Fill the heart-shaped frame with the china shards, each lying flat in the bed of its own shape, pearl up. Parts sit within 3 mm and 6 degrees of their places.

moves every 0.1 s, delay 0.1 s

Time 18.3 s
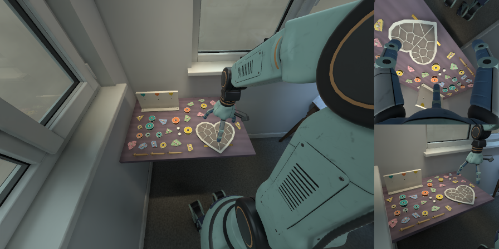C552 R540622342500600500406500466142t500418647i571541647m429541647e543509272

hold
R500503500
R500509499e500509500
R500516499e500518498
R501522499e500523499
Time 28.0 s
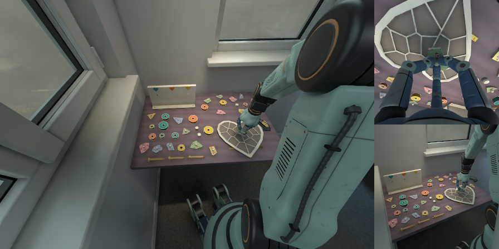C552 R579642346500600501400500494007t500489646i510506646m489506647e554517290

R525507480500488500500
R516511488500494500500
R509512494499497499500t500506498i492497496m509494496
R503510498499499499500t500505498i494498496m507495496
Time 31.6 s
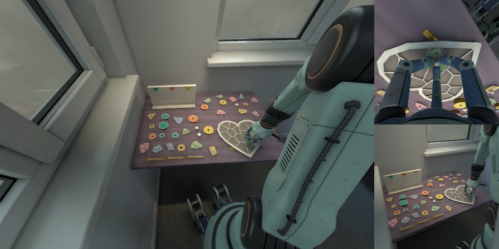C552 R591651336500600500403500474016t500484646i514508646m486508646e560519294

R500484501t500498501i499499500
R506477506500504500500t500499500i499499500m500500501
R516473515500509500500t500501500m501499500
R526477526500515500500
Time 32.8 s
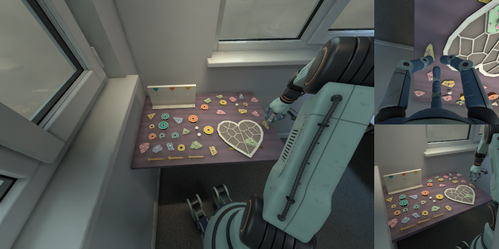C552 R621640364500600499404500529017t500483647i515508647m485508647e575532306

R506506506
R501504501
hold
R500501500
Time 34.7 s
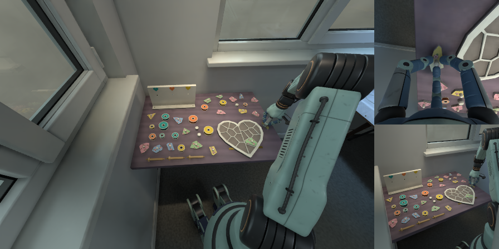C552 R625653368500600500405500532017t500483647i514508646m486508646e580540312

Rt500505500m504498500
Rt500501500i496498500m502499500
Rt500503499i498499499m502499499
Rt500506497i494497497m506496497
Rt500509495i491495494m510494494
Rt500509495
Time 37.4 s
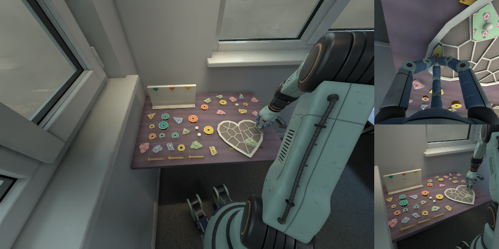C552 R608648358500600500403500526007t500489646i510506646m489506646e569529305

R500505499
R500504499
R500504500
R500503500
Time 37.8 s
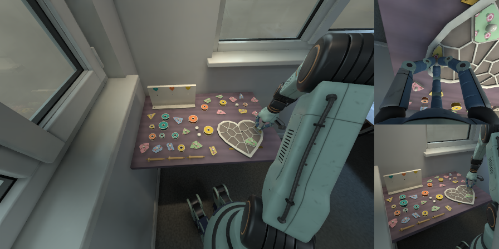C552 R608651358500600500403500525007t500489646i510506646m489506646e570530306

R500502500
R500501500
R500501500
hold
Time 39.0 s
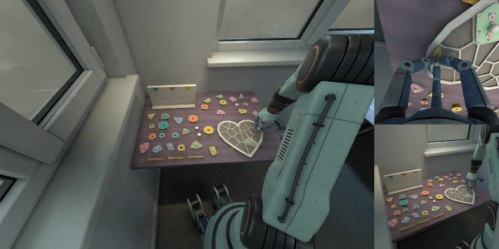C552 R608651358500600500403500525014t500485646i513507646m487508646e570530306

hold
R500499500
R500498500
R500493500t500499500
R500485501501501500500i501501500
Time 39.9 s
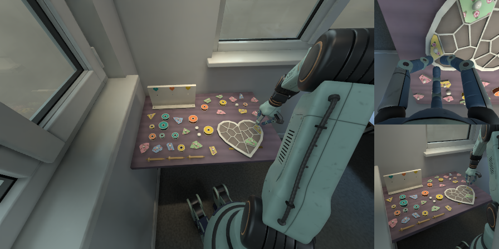C552 R607641363500600500415500553017t500483646i514508646m486508646e568528304

R491496531500547500500
R491499531500549500500
R491500530500548501500
R491500531501549500500
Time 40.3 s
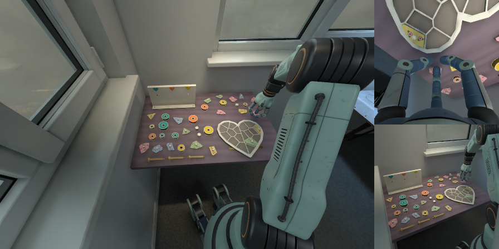C552 R603639378500600499479501598017t500483646i514509646m485508646e568534311

R491501532501548500500
R490501535501548500500
R490502533500539501500
R492504528500525501500
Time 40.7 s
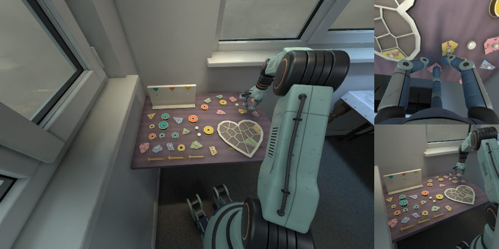C552 R599640393500600499544501590017t500483646i514509646m485508646e568543319

R495506518501513500500
R498506508
R499504502
R500502500
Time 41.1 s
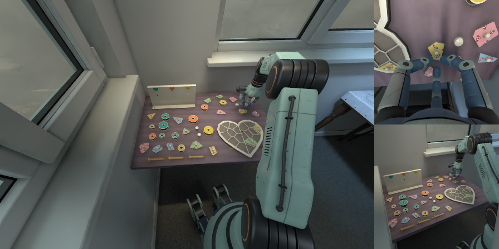C552 R597642398500600500555500584017t500483646i514509646m485508646e568548322

R500501499500500500500
hold
hold
hold
R499508500
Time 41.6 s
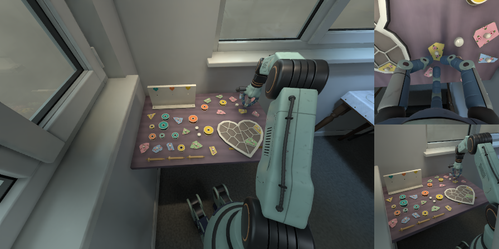C552 R597642398500600500555500584017t500483646i514509646m485508646e568548322

R498516500
R499521500
R499522500
R500518500
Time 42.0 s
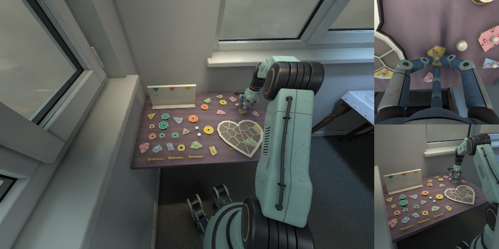C552 R597649397500600500555500584017t500483646i514509646m485508646e568550323

R500512500
R500507500
hold
hold
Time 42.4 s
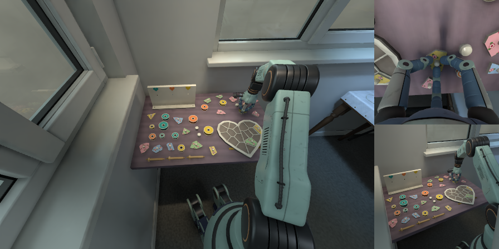C552 R597654398500600500555500584017t500483646i514509646m485508646e568552325

Rt500504500i497498500m504498500
hold
Rt500504500i496498500
Rt500504500i496498500m500500501
Rt500504500i496498500m499500500
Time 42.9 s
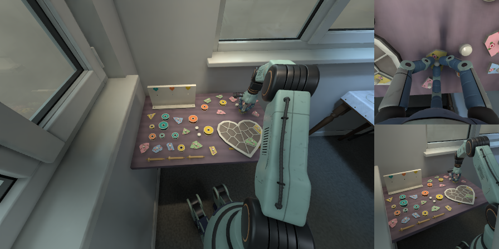C552 R597653398500600500555500584010t500487646i512507647m488507647e568552325

Rt500500499i499499499m502499499
Rt500503498i495497497m507496497
Rt500506496i492494494m511494494
R500499499i493496496m509495496
R500492499
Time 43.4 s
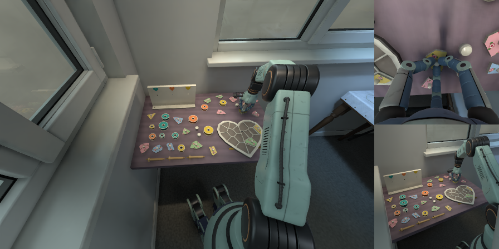C552 R597653397500600500555500584007t500489646i510506646m489506646e568552325

R499482498500501500500i492496496m508496496
R496475490500508500500
R493473480500517500500
R489480467500525500500m509495495
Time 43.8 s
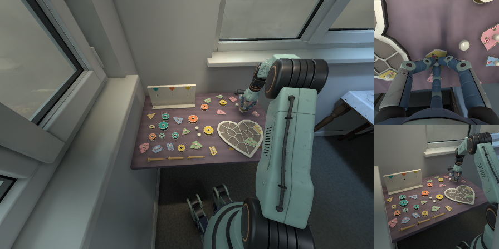C552 R596646394500600500562500579007t500489646i510506646m489506646e567548322

R485491458500530500500
R483497454500534501500
R483499454499536501500
R484500453499537501500
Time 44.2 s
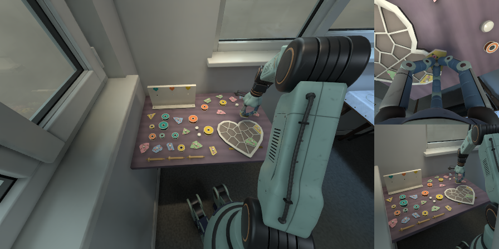C552 R589642377500600501590500543007t500489646i510506646m489506646e562532310

R483500453499537500500
R484500454499535500500
R484501456499531500500
R487503462499524500500
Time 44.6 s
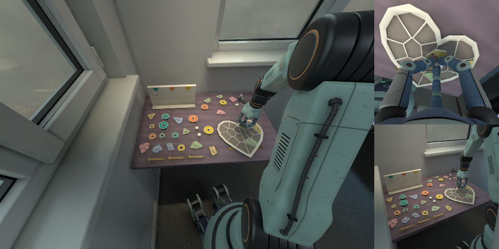C552 R581642354500600500599500486007t500489646i510506646m489506646e555520295

R489505469500518501500
R492509479500511501500
R496512488
R499510496
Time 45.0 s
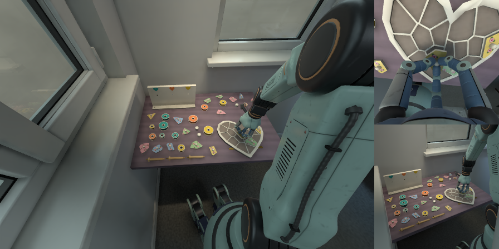C552 R577646344500600501595500468007t500489646i510506646m489506646e553518291

R500507500499500500500
R500505500
R500503500
hold
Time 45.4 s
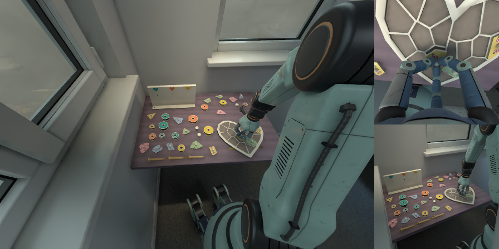C552 R577648344500600500595500468007t500489646i510506646m489506646e554518293

R500501500
hold
hold
hold
R499502501
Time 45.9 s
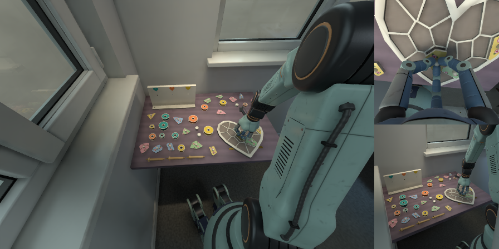C552 R577648344500600500595500468007t500489646i510506646m489506646e554519293

R498504501
R499505500
R500505500
R500504500
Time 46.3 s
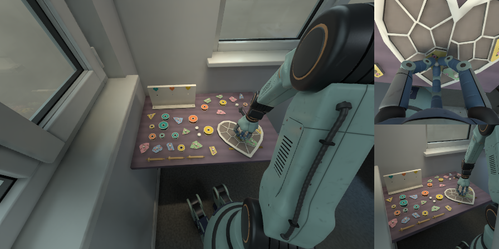C552 R577650344500600500595500468007t500489646i510506646m489506646e554519294

R500504500
R500503500
R500502500
R500501500
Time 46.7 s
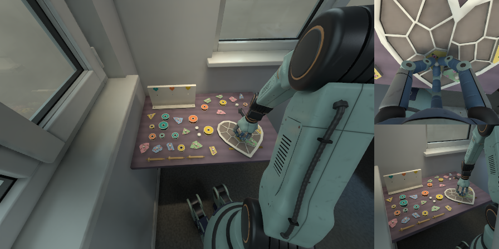C552 R577651344500600500595500468007t500488646i510506646m489506646e554520296

R500501500i491497496m509494495
hold
hold
Rt500503499i496498498m505497498
Rt500501500i501500500m501500500
R500500500t500498500i502501500m498501500
Rt500497500i503502500m497502500
hold
Ri501501500
Rt500499500
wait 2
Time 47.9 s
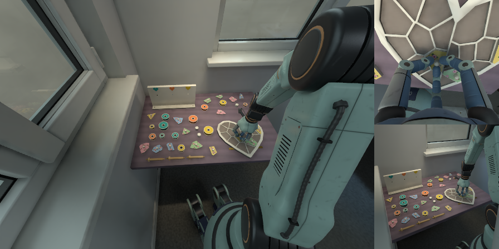C552 R577651344500600500595500468014t500485646i513507646m487508646e554520295

R500499500
R500493500
R500485501t500499500i501500500
R497478507500498500500i501501500
R493473518500494500500t500498500
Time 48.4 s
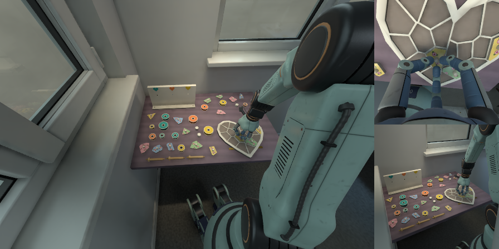C552 R576647345500600500595500468015t500485646i513507646m486508646e554519293

R489477530500490500500t500499501
R486488541500487500500m499501501
R484497547500486500500
R483500549500485500500i501500501
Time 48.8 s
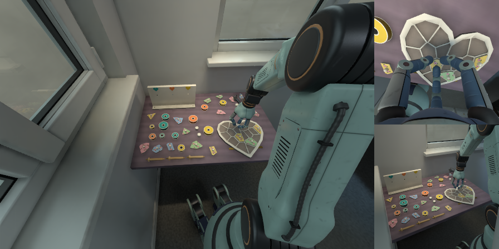C552 R572639359500600500599500484016t500483647i514508646m486508647e552519294

R483500549501484500500
R483500547501484500500
R483500546501486500500
R484501544500488500500
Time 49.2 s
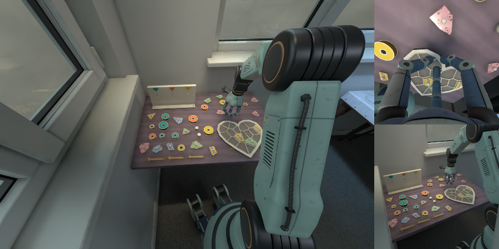C552 R564639380500600500600500507017t500484647i515508647m485508647e551528307

R487502537500491501500
R490505528501495501500
R494506517501498500500
R498505507501499500500
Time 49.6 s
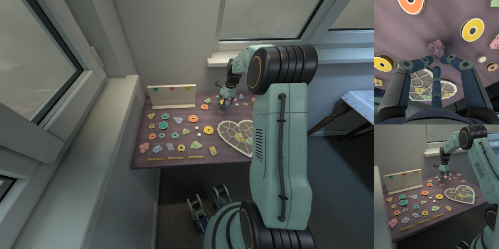C552 R560641395500600499598500518017t500484647i515508647m485509647e550539317

R500504502
R500502500
hold
hold
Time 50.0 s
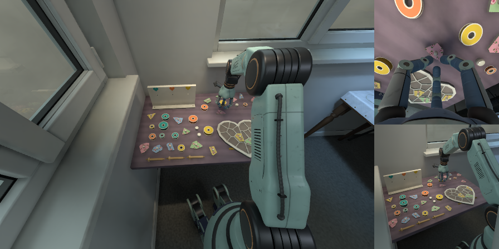C552 R559642396500600500598500519017t500484647i515508647m485509647e550540319

hold
R499509500
R499517500
R499522500
R499521499
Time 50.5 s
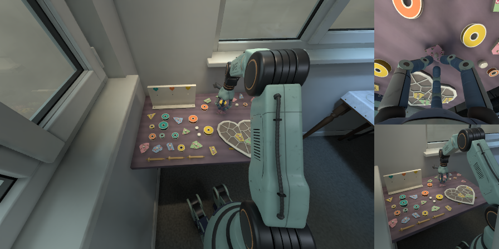C552 R559646396500600500598500519017t500484647i515508647m485509647e550542320

R499517500
R500512500
R500507500
hold
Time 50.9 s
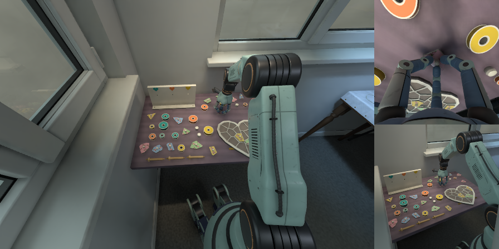C552 R559653396500600500598500519017t500484647i515508647m485509647e550545322

hold
Rt500506500i495497500m505497500
hold
Rt500506500i495497500
Rt500501500i495497500m500500499
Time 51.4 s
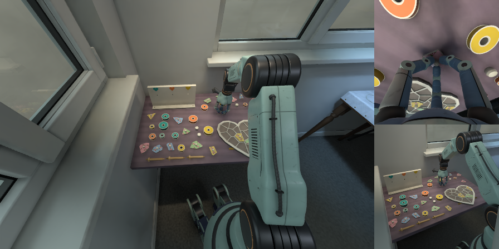C552 R559653396500600500598500519009t500488647i511506647m488507647e550545322

Rt500503498i497498498m503498498
Rt500506497i493496496m508495496
Rt500509496i490495494m512493494
hold
R500496500t500508496
R501486499
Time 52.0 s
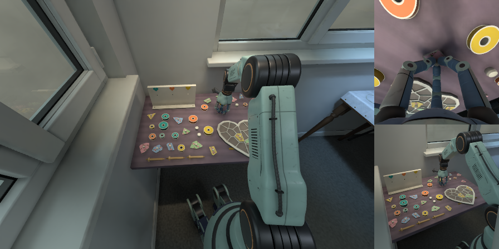C552 R559653396500600500598500519007t500489647i510506647m489507647e550545322

R506476493500496500500
R515471482500489500500
R525476471500483500500
R532489463500479500500
